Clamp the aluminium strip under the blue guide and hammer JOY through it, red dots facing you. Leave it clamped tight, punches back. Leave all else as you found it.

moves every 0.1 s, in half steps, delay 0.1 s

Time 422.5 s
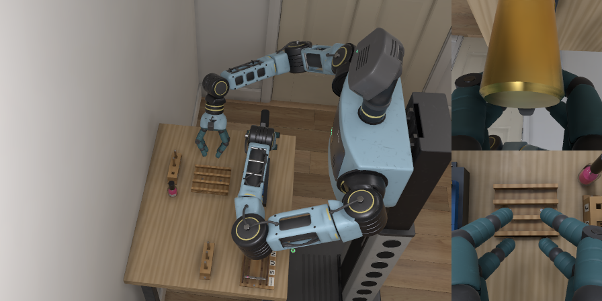C555 R486873504494583445401500512027t519479631i519521631m481521631r481479631e559830567 L527874505510583555401504512000t519504628i519494628m481482631r481517631e518820398

L508412490499500502500e483462490
L503374497e476446494
L498282499502498499500e465404501
L500216500e461368515
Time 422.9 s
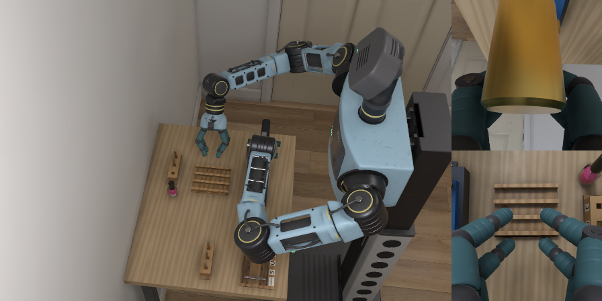C555 R486873504494583445401500512027t519479631i519521631m481521631r481479631e559830567 L528864503509583555401503512000t519503628i519494628m481482631r481517631e514812397

L504328499
L510538497
L506752498
L503834495
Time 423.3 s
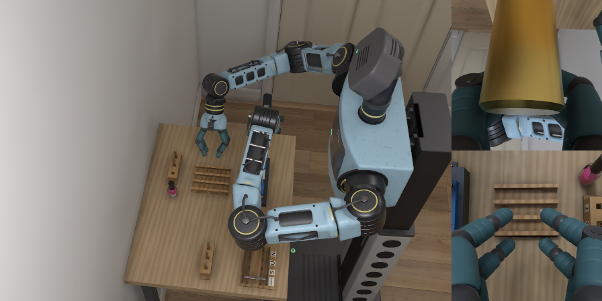C555 R486873504494583445401500512027t519479631i519521631m481521631r481479631e559830567 L527845504509583555401503511000t519503628i519494628m481482631r481517631e513809398

L506712490
L509528489
L508412490
L503374497502500501500r500461474
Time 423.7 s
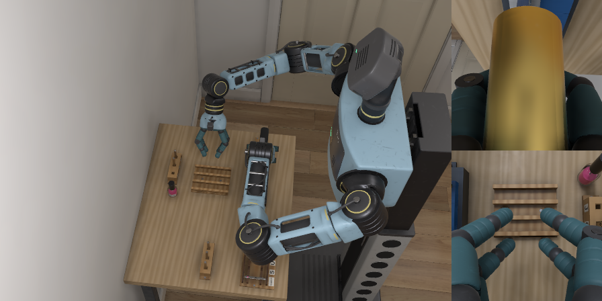C555 R486873504494583445401500512027t519479631i519521631m481521631r481479631e559830567 L528874504509583555401503512000t518504628i519494628m481483631r481517631e517818397

L498282501
L500216500e459364517
L504330499
L510538497
